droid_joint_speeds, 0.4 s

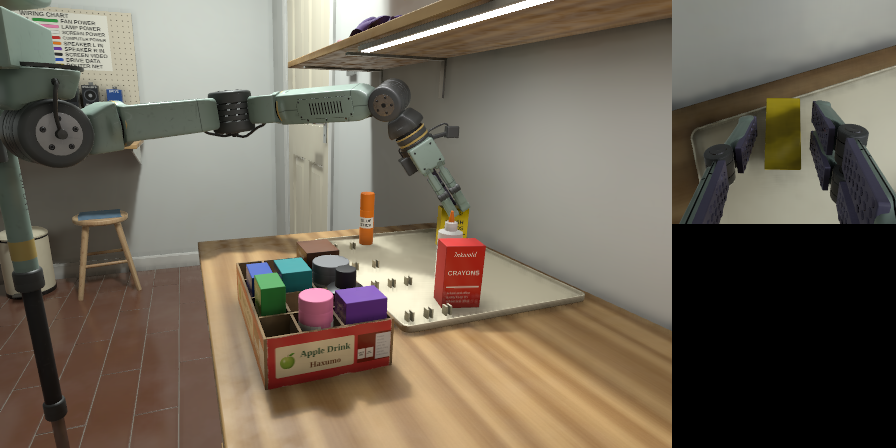R joints -36 95 87 78 103 64 -32, 961 -67 898, 55 -13 -82, -24 -97 0, 44. Torso joints 617. Base. Camera 495 -831 1082, 26 93 -26, 96 -27 2

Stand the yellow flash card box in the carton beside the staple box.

[-0.01, -0.02, 0.01, 0.01, 0.02, -0.02, -0.01, 0.86, 0.000, 0.000, 0.000, 0.000]
